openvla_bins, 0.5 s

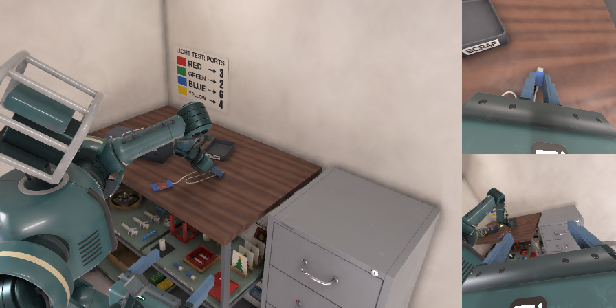R -91 207 725, 49 -35 80, 87 28 -41, 110. L -50 70 1561, 57 47 67, 52 43 -74, 17. Base. Camera 842, 3 -87 -49

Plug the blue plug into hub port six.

128 128 128 128 128 128 255 110 88 105 128 122 125 0 128 128 128
